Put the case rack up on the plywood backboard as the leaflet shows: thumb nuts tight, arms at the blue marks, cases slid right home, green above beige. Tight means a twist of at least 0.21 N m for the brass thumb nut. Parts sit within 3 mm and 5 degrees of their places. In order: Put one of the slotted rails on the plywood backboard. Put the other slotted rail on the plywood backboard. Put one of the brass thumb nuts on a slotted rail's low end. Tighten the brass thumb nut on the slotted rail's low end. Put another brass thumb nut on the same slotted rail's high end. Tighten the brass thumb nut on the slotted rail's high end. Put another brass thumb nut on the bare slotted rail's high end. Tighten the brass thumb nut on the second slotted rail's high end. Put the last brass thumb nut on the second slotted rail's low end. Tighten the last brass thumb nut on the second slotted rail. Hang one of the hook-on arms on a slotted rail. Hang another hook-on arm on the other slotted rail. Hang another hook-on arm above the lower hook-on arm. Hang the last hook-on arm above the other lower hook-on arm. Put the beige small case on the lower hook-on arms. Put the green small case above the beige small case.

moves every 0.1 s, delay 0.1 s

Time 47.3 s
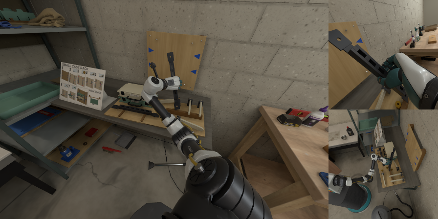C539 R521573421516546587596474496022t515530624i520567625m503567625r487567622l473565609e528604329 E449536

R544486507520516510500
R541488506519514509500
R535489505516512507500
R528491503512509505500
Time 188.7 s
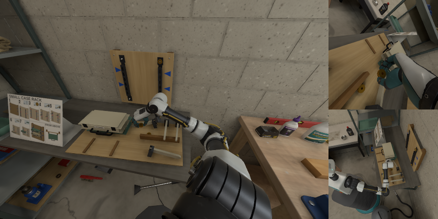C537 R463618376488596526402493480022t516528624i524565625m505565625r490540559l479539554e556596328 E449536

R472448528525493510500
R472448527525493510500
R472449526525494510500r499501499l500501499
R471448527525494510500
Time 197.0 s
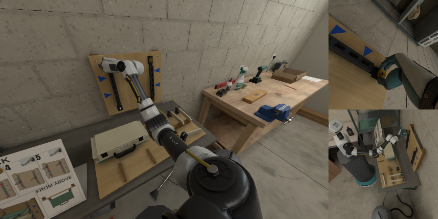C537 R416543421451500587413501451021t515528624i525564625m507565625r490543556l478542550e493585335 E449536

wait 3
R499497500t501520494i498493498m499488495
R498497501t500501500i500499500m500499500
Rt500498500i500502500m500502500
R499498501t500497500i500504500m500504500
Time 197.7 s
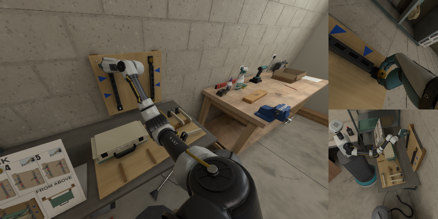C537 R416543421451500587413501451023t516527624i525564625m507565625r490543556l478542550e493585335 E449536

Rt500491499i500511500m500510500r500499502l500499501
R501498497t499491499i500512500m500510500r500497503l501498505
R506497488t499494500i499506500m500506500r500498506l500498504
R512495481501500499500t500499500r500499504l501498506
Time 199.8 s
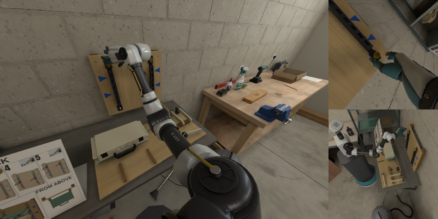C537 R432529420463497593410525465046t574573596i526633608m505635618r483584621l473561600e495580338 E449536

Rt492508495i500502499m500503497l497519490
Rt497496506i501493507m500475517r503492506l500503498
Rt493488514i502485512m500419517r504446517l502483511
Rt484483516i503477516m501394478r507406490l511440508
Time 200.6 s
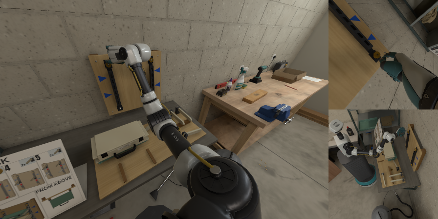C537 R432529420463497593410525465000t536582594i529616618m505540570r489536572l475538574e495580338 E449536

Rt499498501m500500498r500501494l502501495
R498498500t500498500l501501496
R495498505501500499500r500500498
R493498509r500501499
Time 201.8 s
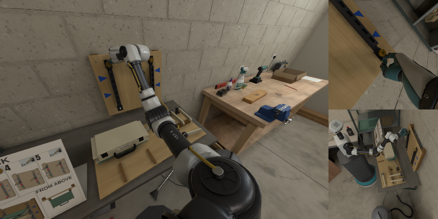C537 R430531428463496593410526465000t533578594i527610621m505540564r490538559l478538554e494576338 E449536

R500515499i503501500
R496514498i504505499
R493512496i505507498
R490509494500500499500i505506498
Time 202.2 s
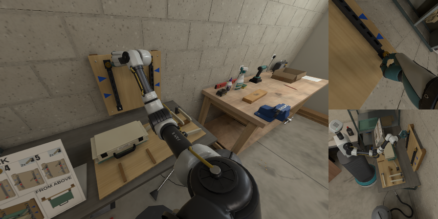C537 R431536429463496593410525465000t533578594i526603624m505540564r490538559l478538554e496580338 E449536

R488506492
R487501491i502509497
R487497490i501510497
R490492491i499510496
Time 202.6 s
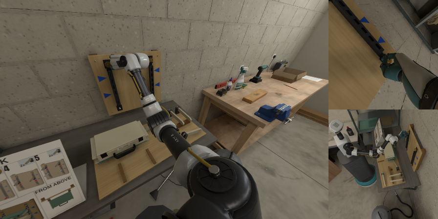C537 R428539427463496593410527465000t533578594i532604623m505540564r490538559l478538554e494582336 E449536

R492488492i497509496
R496486494i496508496
R499487497i497503499
R502490499i498496502
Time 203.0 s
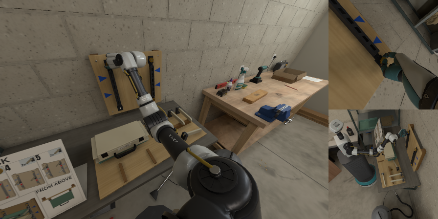C537 R426536425463496593410527465000t533578594i531617618m505540564r490538559l478538554e492581336 E449536

R504490501i498494503
R506490502i498493503
R508492503
R511495504i500493503
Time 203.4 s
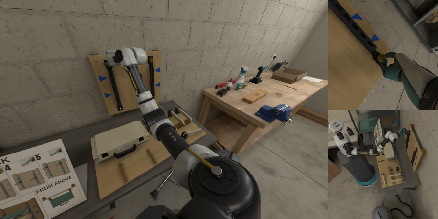C537 R426533426462496593410526465000t533578594i529617618m505540564r490538559l478538554e491578337 E449536

R512498504i501492503
R512503504i502491504
R510508504i502490504
R507512503i505490503
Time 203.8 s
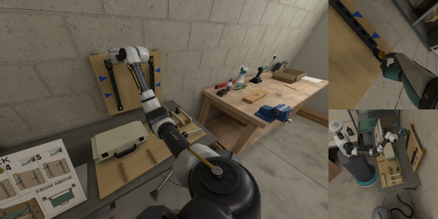C537 R430532427463496593410525465000t533578594i524613620m505540564r490538559l478538554e494578338 E449536

R503514502
R499515501i509497501
R494512498i505499500
R491509495i504500500
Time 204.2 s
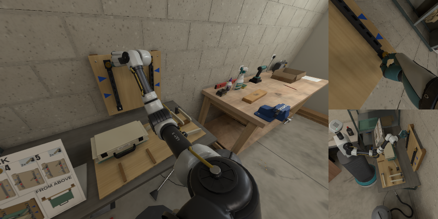C537 R431536429463496593410525465000t533578594i527600624m505540564r490538559l478538554e496580338 E449536

R490505492
R489502492i502505499
R489498492i501508498
R489494492i499510498
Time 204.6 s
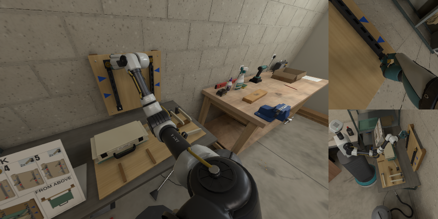C537 R429539427463496593410527465000t533578594i532595625m505540564r490538559l478538554e494582337 E449536

R490490492i498511498
R492486492i496512497
R496482494i494511497
R501483496i493508497
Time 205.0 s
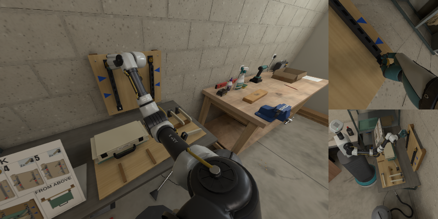C537 R425538425463497593411528465000t533578594i536609621m505540564r490538559l478538554e491581335 E449536

R506488500i494503499
R508493503i496499500
R508495504i499497501
R508496504i501496502
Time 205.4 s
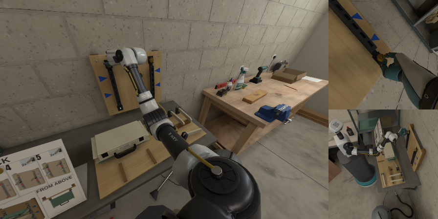C537 R427533426463496593410526465000t533578594i528619618m505540564r490538559l478538554e491578337 E449536

R510499504i501491504
R510503504i501489505
R510507504
R508511503i503490504
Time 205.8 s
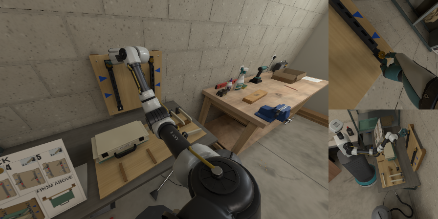C537 R430532427462496593410525465000t533578594i524617618m505540564r490538559l478538554e494578338 E449536

R504514503i506490503
R500516501i508492503
R496517500i510496501
R491513497i507501500
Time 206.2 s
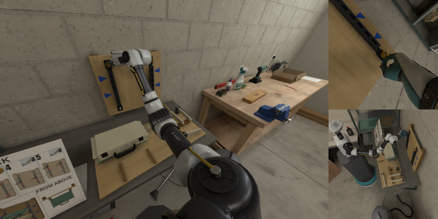C537 R431535429463495593410524465000t533578594i523601624m505540564r490538559l478538554e496580339 E449536

R488506493i507506498
R489500490i504507498
R489498490i504510497
R489494491i499505499
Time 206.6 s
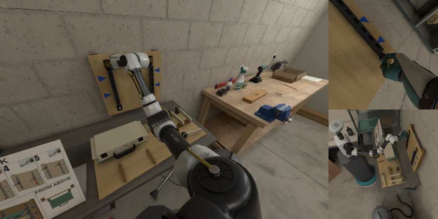C537 R429539427463496593410526465000t533578594i534600624m505540564r490538559l478538554e494582336 E449536

R490490491i497507498
R494489493i495507498
Ri494507498
Ri493502499
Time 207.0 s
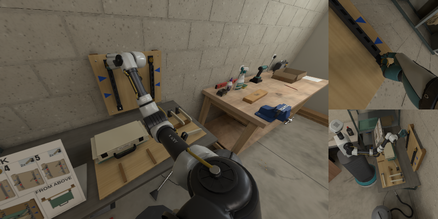C537 R425538425463496593410527465000t533578594i536610621m505540564r490538559l478538554e492581335 E449536

hold
Ri496498501
R501498499i497496502
R500495499i498495503
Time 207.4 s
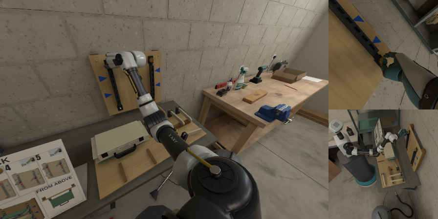C537 R426537425463496593410526465000t533578594i530615619m505540564r490538559l478538554e492581336 E449536

R501491499i498494503
R503489499i499495502
R506488500i499494503
R508490502i499493503
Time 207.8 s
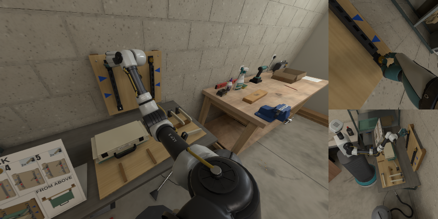C537 R426535425463496593410526465000t533578594i528615619m505540564r490538559l478538554e491579336 E449536

R510493504i500492503
R511498505i501492503
R511501505i501491503
R509506504i502491503
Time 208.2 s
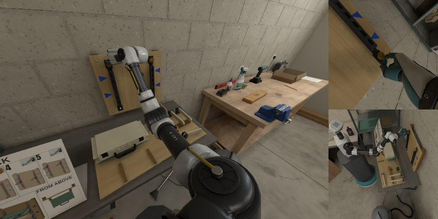C537 R429532427463496593410525465000t533578594i525612620m505540564r490538559l478538554e493577338 E449536

R507510503
R503512501i505497501
R500512499i504499500
R496509496i504500500
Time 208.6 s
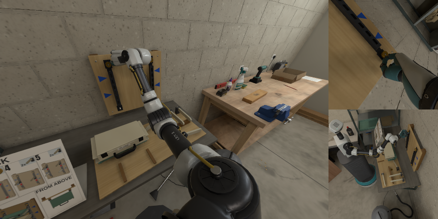C537 R431535429463496593410525465000t533578594i526601624m505540564r490538559l478538554e495579338 E449536

R494507494i503501500
R492505493i503504499
R490503493i502508498
R489500492i502511497
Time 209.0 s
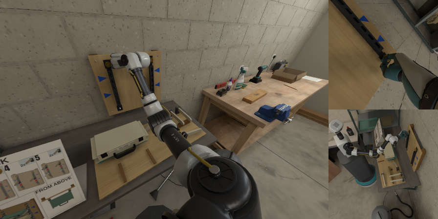C537 R430538428463496593410526465000t533578594i530597625m505540564r490538559l478538554e495582337 E449536

R488496491i500513496
R489492491i499513496
R491487492i497513496
R497484494i496510496
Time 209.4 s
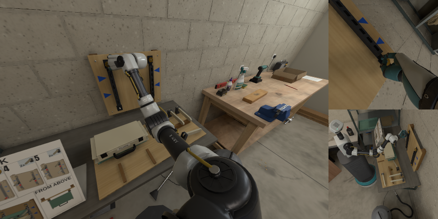C537 R426539425463497593410527465000t533578594i535607622m505540564r490538559l478538554e492582335 E449536

R501485497i495505498
R504489500i495501500
R505491502i498495502
R507492503i499494503
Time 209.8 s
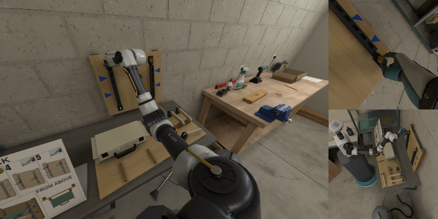C537 R426534425463496593410526465000t533578594i529618618m505540564r490538559l478538554e491579336 E449536

R508495503i501495502
R510498504i501494502
R512501504i502493503
R511505504
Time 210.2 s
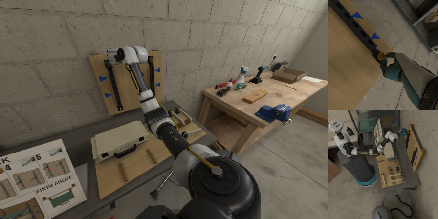C537 R428532427462496593410525465000t533578594i527617618m505540564r490538559l478538554e493577338 E449536

R509509504i503492503
R506513503i505491504
R502515501i507491503
R498517500i510493502
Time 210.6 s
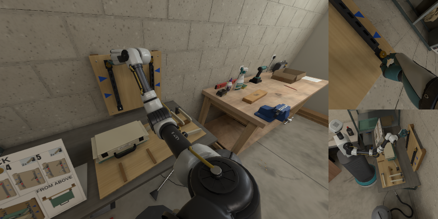C537 R431533428463495593409524465000t533578594i520610621m505540564r490538559l478538554e495579339 E449536

R493516499i509497501
R490508495i507502499
R489502491i504504499
R490498490i504507498
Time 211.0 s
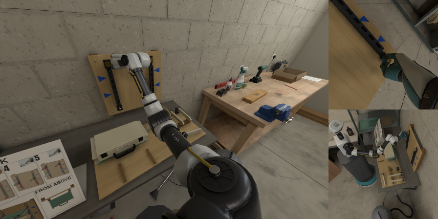C537 R430539428463496593410526465000t533578594i531599624m505540564r490538559l478538554e495582337 E449536

R490496491i502508498
R491492492i500508498
R492489492i498508497
R495485494i496507498
